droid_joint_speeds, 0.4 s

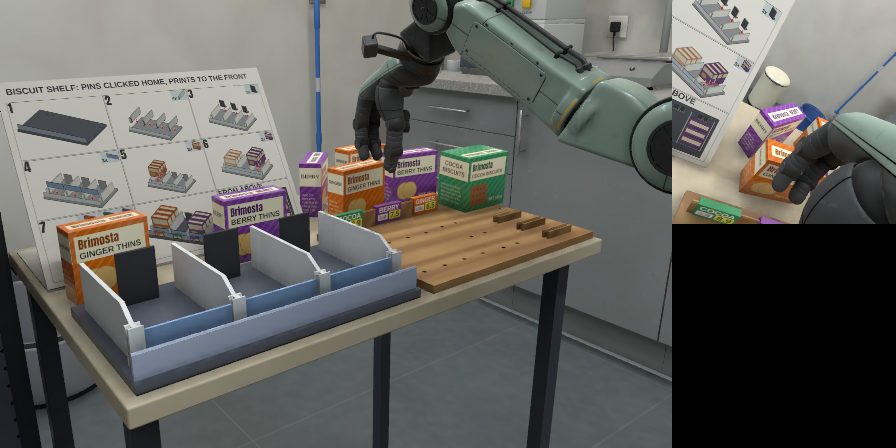R joints -32 4 117 -16 -84 24, 529 236 945, 5 3 -100, 99 9 5, 53, tips 19 20 149, 31 92 150, 8 92 150, -14 48 80. Torso joints 712. Base. Camera -404 565 1151, 92 -25 -31, -27 -96 -1

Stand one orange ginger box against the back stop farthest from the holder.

[-0.43, 0.21, -0.24, -0.15, -0.06, 0.19, 0.54, 0.000, 0.000, 0.000, 0.000, 0.000, 0.000, 0.000, 0.000, 0.000, 0.000, 0.000, 0.000, 0.000, 0.000, 0.000, 0.000]
